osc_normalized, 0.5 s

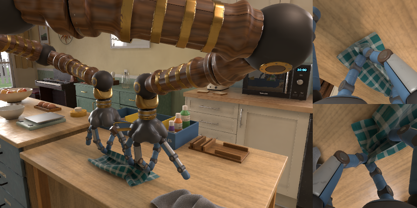R 470 -220 50, 0 0 -100, 100 6 0, 0, tips 0 -6 176, 75 0 179, 0 13 178, -146 0 158. L 495 27 45, 0 0 -100, 100 6 0, 0, tips 0 8 180, 115 0 177, -1 -11 180, -116 0 177. Base. Camera -70 -678 437, 77 60 -23, 61 -79 0

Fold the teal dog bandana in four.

[0.052, -0.005, -0.100, 0.001, 0.004, -0.015, 1.00, 0.000, 0.000, 0.000, 0.000, 0.000, 0.000, 0.000, 0.000, 0.000, 0.000, 0.000, 0.000, 0.052, -0.004, -0.078, 0.003, 0.005, -0.013, 1.00, 0.000, 0.000, 0.000, 0.000, 0.000, 0.000, 0.000, 0.000, 0.000, 0.000, 0.000, 0.000, 0.000, 0.000, 0.000]
